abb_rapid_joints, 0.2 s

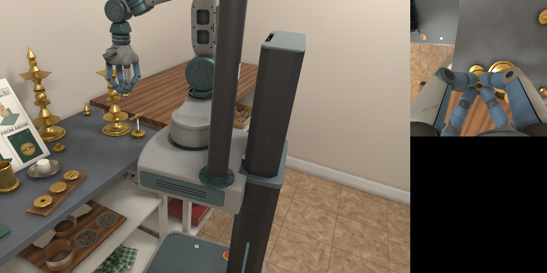R joints 81 -89 -5 123 2 60 47, 375 -133 205, 4 -1 -100, 75 -66 4, 12, tips 0 -15 157, 16 0 157, 0 16 158, -15 0 157. Torso joints 593. Base. Camera -184 729 579, 24 -84 -49, -95 -30 6
MoveAbsJ [81.2,-88.9,-4.9,123.1,2.1,60.0,46.9], vmax, fine, tool0;
g_MoveTo 12.4;
Set_thumb [0.0,-15.2,157.4];
Set_index [16.0,0.0,157.1];
Set_middle [0.0,16.1,158.1];
Set_ring [-15.4,0.0,156.7];
Set_torso [593.3];
Set_base [0.0,0.0,0.0];

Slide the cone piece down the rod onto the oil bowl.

MoveAbsJ [80.5,-81.9,-3.8,114.1,1.2,68.4,33.7], vmax, fine, tool0;
g_MoveTo 0.0;
Set_thumb [0.0,-6.0,153.0];
Set_index [2.2,0.0,150.2];
Set_middle [0.0,-0.6,149.2];
Set_ring [-2.8,0.0,149.9];
